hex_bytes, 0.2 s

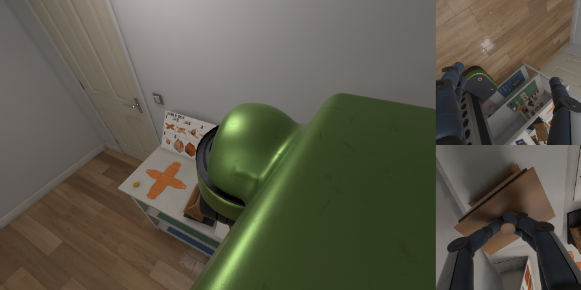R 239 786 631, -5 100 -6, -55 -8 -83, 6, tips 0 -17 144, 12 1 145, -12 10 147. L -545 790 -489, -22 86 46, -43 -50 75, 126, tips 0 75 145, 12 -74 147, -12 -74 147. Base. Head -67 46. Camera 1816, 0 72 70, 100 0 0

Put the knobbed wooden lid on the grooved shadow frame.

80C7ED8367DC7DB810FFF80080080080080F811800800800800800800800800800000800800800800800800800800800800800800800800
